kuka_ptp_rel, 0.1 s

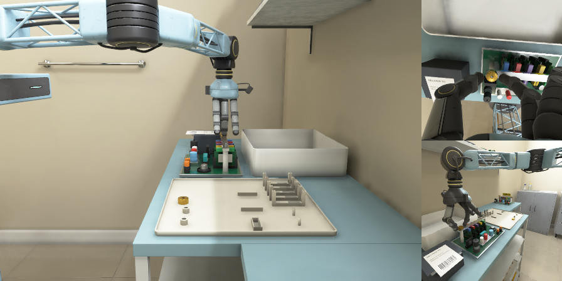R joints 12 88 85 85 93 -85 -26, 731 371 115, 0 0 -100, 16 -99 0, 32, tips 0 -29 176, 30 122 159, 0 26 178, -30 125 157. Torso joints 593. Camera 830 -856 321, -12 97 -20, 99 12 0

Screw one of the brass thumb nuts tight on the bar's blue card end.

PTP_REL {A1 -0.03, A2 0.00, A3 -0.04, A4 -0.06, A5 -0.02, A6 0.04, A7 0.29}
GRIP(22.4)
SET_thumb({thumb_x 0.0, thumb_y 2.0, thumb_z 0.0})
SET_middle({middle_x 0.0, middle_y -2.1, middle_z 0.0})
